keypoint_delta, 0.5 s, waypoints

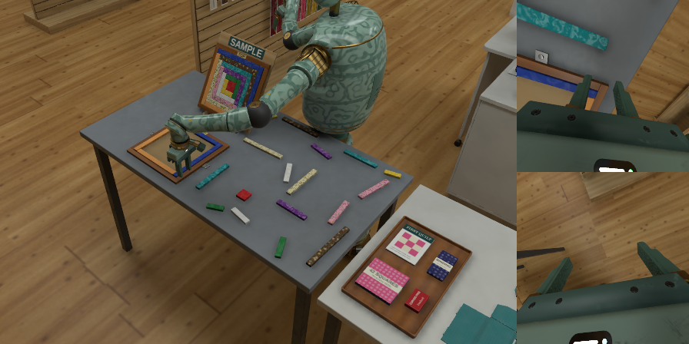R 135 1158 2470, -22 93 31, 77 -3 63, 110. L -277 1239 1380, 1 100 -2, -54 -1 -84, 38. Base. Camera 1313, 0 67 74, 100 0 0

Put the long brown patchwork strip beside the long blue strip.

R500500500 L654497382547499492496499510 B500500500
